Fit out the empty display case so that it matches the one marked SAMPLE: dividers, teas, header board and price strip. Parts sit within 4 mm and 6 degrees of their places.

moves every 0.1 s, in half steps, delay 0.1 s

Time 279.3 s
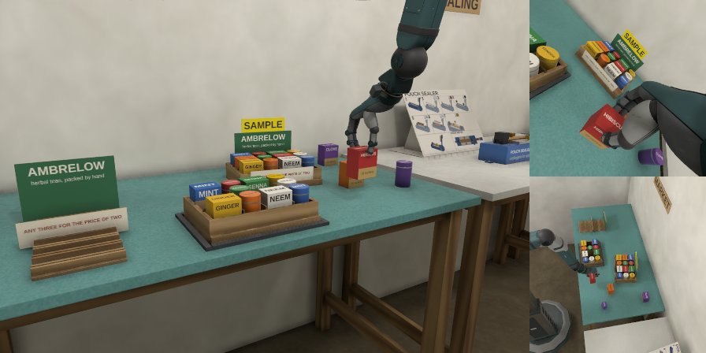C514 R557543497500600500450500587042t515518624i521574625m504574625e592410447

R441476501500490500500
R462490499500494500500
R482498499
hold
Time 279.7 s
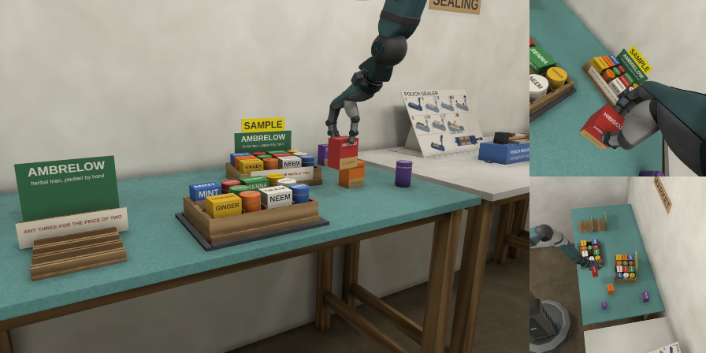C514 R546538498500600500445500584042t516518624i521574625m504574625e587406443

hold
hold
B503500499
B512500498
B524500496
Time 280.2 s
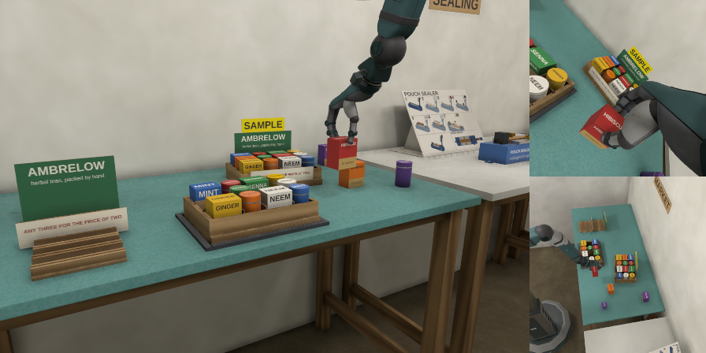C514 R546538498500600500445500584042t516518624i521574625m504574625e587407443

B537500494
B548500491
B557499489
B563499488
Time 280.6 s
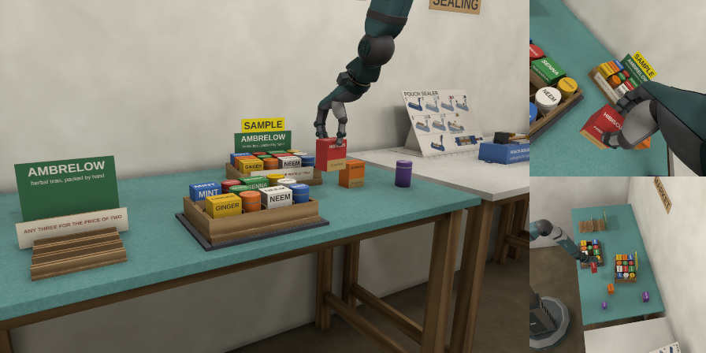C514 R536538491500600500447500585042t516518624i521574625m504574625e576407436

B566499489
B566500490
B563499489
B558499489
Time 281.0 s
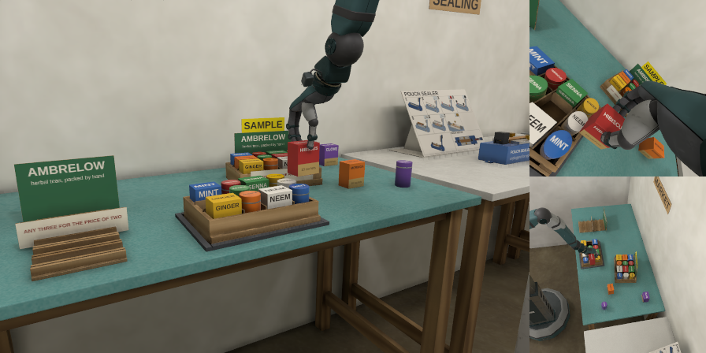C514 R517538480500600500450500586042t516518624i521574625m504574625e555407423

Rt500509499m500497500 B550500490
B539500494
B528500494
B514500496
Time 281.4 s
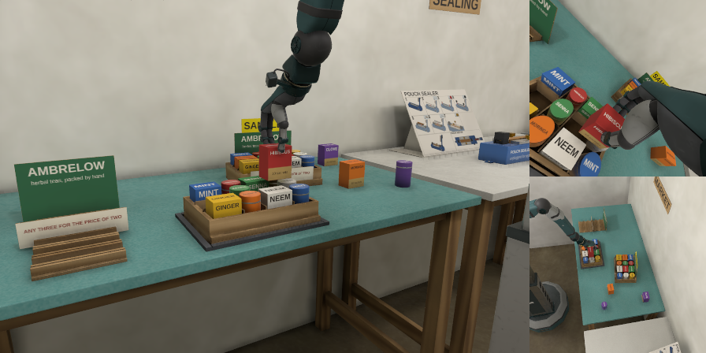C514 R502538472500600500452500588042t516518624i521574625m504574626e539407414

hold
hold
R493502496502498501500 B500500500
R481508492503498503500
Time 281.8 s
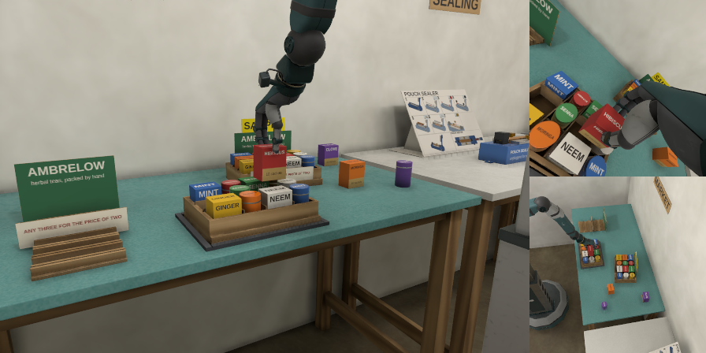C514 R500538471500600500453500588042t516518624i521574625m504575626e536407413

R484520492
R494530498
R503534500
R500530500
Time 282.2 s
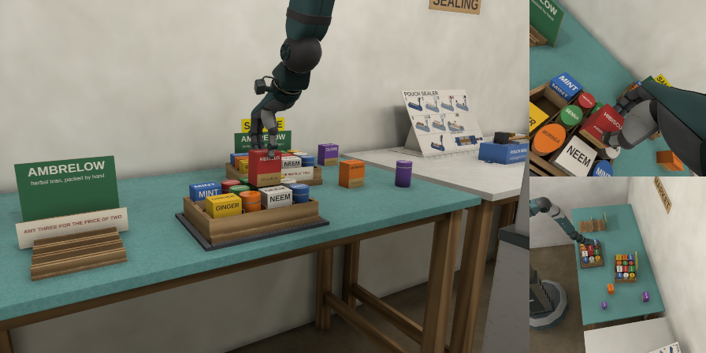C514 R497542470499600501452498588042t515518624i521574625m504575626e534410413

R498528499
R498530499
R502538501
R503546500
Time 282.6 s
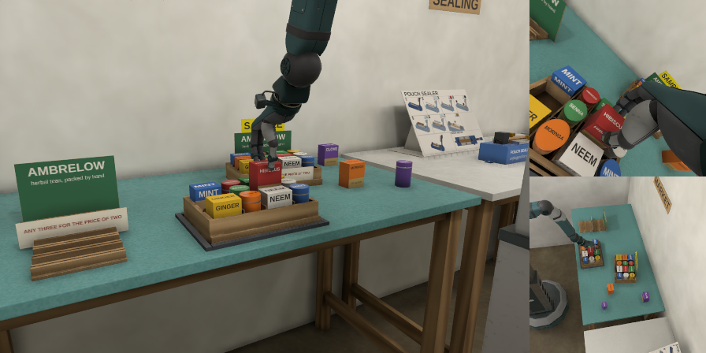C514 R497548470498600501452498588042t516518624i521574625m504574626e533416414

R501544498
R500536497
R503522497
hold
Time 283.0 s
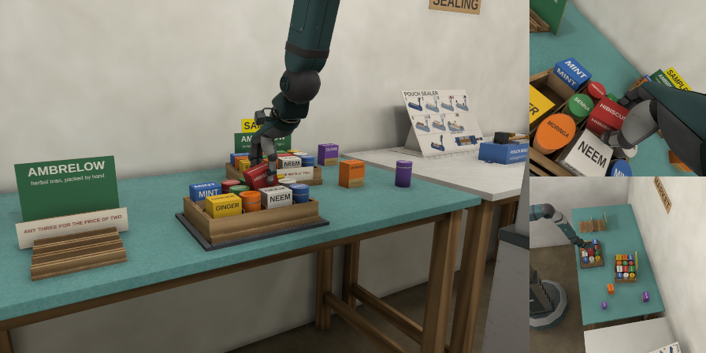C514 R497556469498600501452498587042t516518624i522574625m504574626e533423415

hold
R503486500
R503468500
R502458501500500500500
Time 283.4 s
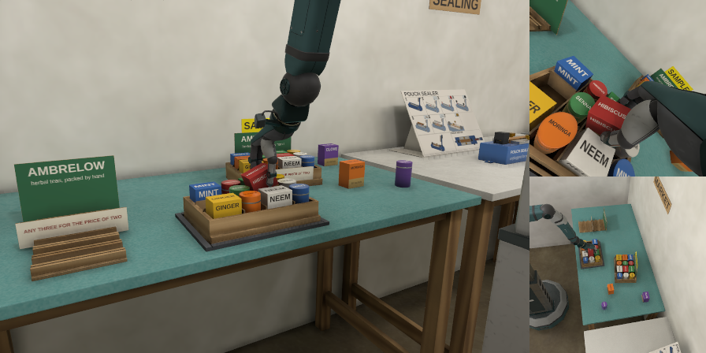C514 R497556469498600501452498587042t516518624i522575625m504575626e533423415

R501462498
R500478500
R500492500
hold
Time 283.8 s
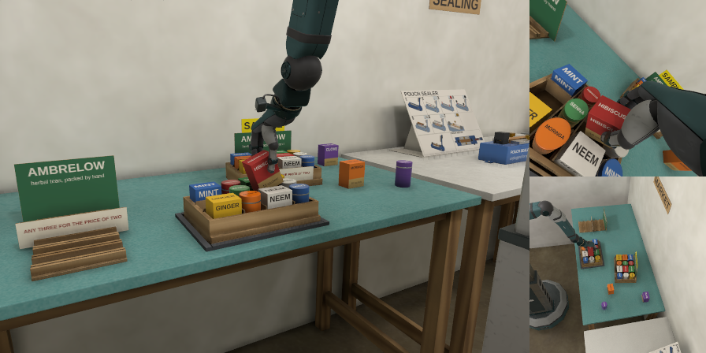C514 R497549469498600501452498588042t516518624i522575625m504575626e533417414

hold
R499476502499502502500t499508499m501496499
R497456503499506504500
R491462508496518515500
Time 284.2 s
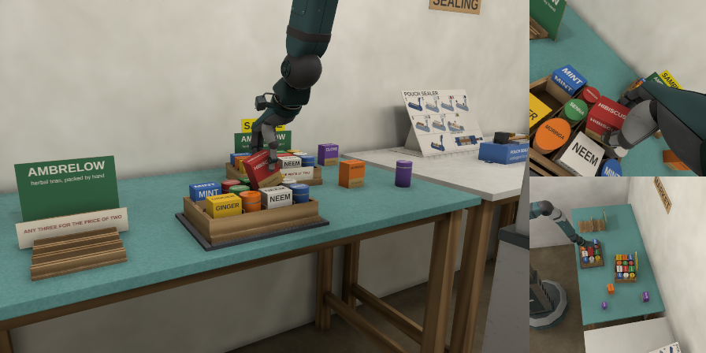C514 R497547469498600501452498588042t516518624i522575625m504575626e534415414

R486484514494530523500
R482500519492536529500
R483508517490536531500
R485510516492534529500
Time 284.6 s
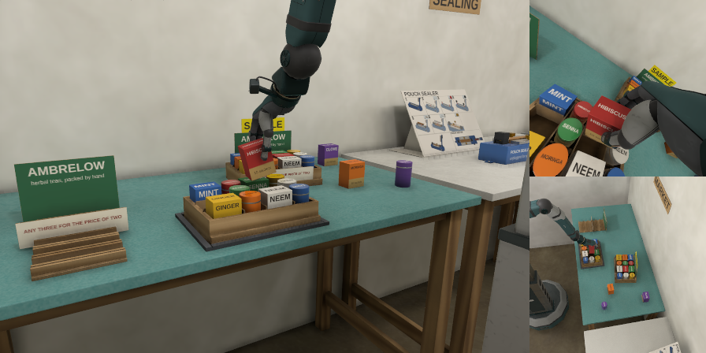C514 R494542472483599498470496595042t515518624i522574625m505575626e534413413

R487510513494530526500
R490508510496522520500
R494504508497516513500
R496500505499508507500
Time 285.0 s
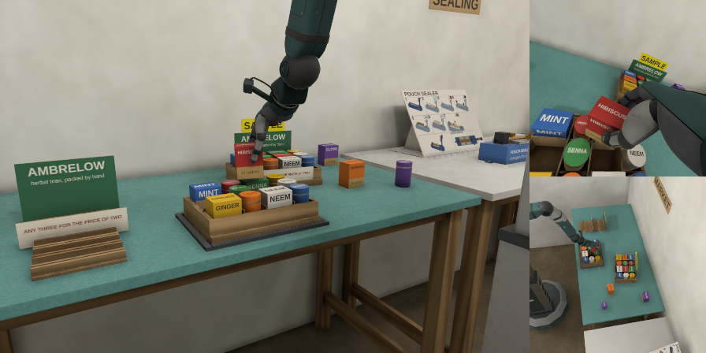C514 R490544475465594499491498600042t515518624i522574625m505575626e533417414

hold
R501500498500500500500
hold
R500500500t501508499m500496499
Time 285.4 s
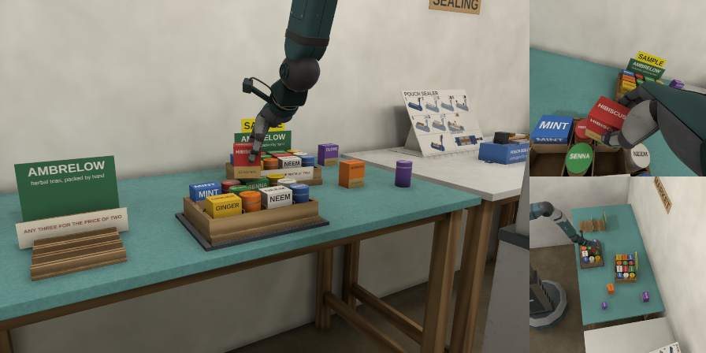C514 R490544475462592500495498600042t515518624i522574625m505575626e533418414

B494500505
B483500514
B470499526
R504500501 B459499535
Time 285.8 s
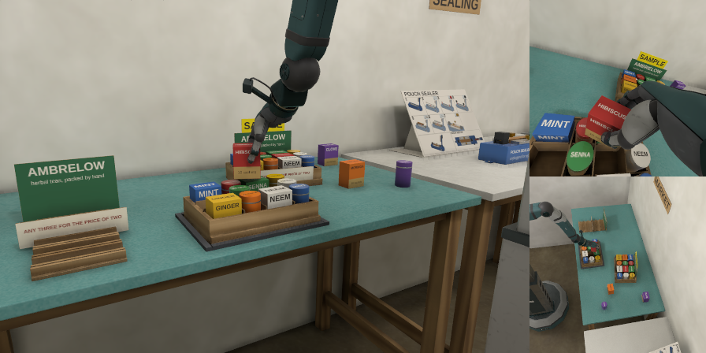C514 R490545475462593499492498600042t515518624i522574625m504575626e535418415

B450498542
B442498548
B436497554
R500498500 B433496557
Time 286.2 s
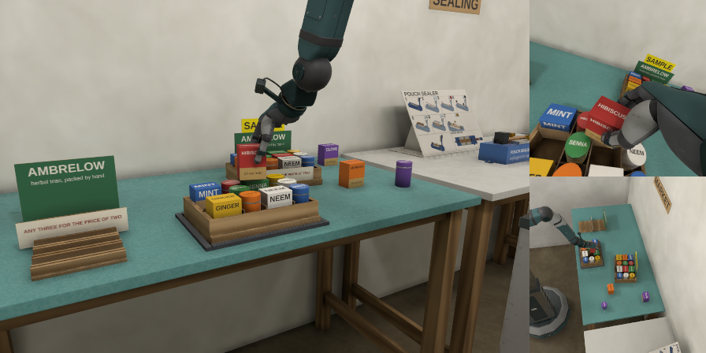C514 R493545473462592494479498598042t515518624i522574625m504575626e544418419

B433496558
B435497553
B439497549
B445497546
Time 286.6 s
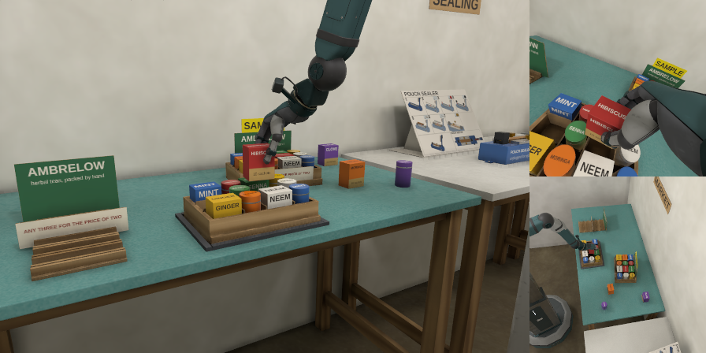C514 R497544472464592488464498593042t515518624i522574625m504575626e556418426

R500500500 B454498539
B465499528
B477499518
B489499509
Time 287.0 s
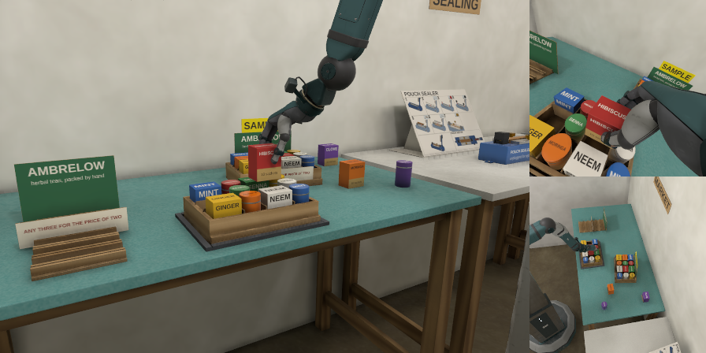C514 R500544471465592484454498589042t515518624i522574625m504575626e564418433

R499500498
R500500500
hold
Rt502509499
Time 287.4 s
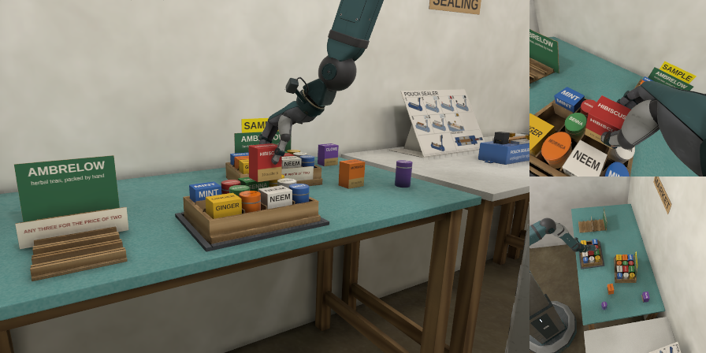C514 R500545471466592484453498588042t515518624i522574625m504575626e565418434

hold
hold
R524496504500504500500 B500500500
R553492512500508500500
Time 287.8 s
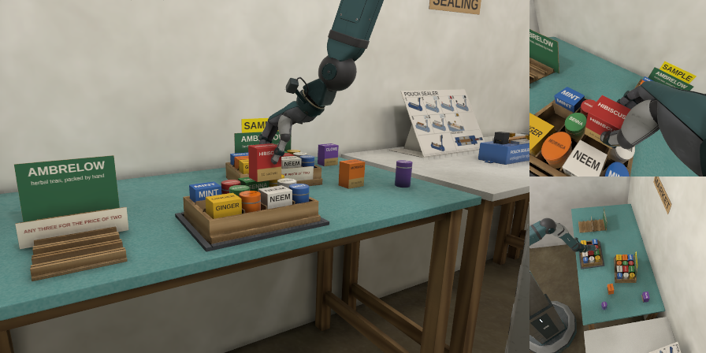C514 R500544471466592484453498588042t517518624i522574625m504574626e565418434

R583494520500512500500
R607502523500516500500
R619514524500520500500
R620524522498520501500t499508499
